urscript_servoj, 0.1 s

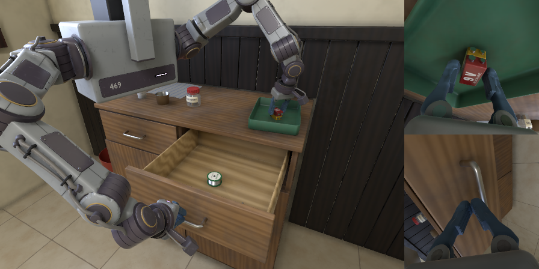R joints 88 34 45 77 11 -49 -44, 388 -128 101, -24 72 -65, 20 -61 -76, 0. L joints 135 28 0 99 39 -37 -71, 342 400 205, -23 13 -97, -49 -87 0, 34. Torso joints 400. Base. Camera 714 -362 548, -63 61 -48, 71 71 -2
servoj([1.5357, 0.5936, 0.7924, 1.3413, 0.1967, -0.8517, -0.7720]) # right
rq_move(255) # right
servoj([2.3568, 0.4891, -0.0001, 1.7289, 0.6818, -0.6371, -1.2392]) # left
rq_move(133) # left
set_torso([0.400])
set_base([0.000, 0.000, 0.0000])

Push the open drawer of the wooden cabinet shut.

servoj([2.3995, 0.4750, -0.0075, 1.7359, 0.6976, -0.6708, -1.2488]) # left
rq_move(87) # left
set_base([0.000, 0.000, 0.0004])
